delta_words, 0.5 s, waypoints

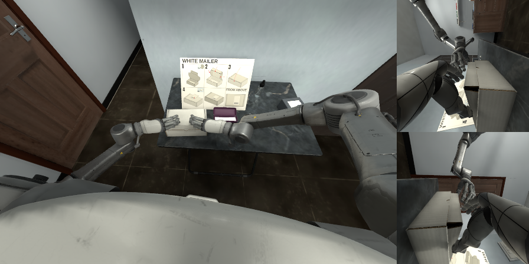R 12 595 441, -45 46 77, -88 -39 -28, 89, tips 10 0 135, 25 105 136, 6 105 136, -11 106 131. L -156 595 439, 45 46 77, -88 39 28, 83, tips 11 -6 135, 24 -105 135, 7 -105 135, -11 -106 132. Base. Camera 700, 0 85 53, 100 0 0

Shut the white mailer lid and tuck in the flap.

R right 1 down 43 near 5 tipnear 13 cw 9 tipright 1 open 2t500497499i501500500m500500500r500500500 L left 1 down 43 near 6 tipnear 13 ccw 9 tipleft 1 open 9t498509498i500500500m500500500r500500500 B500500500
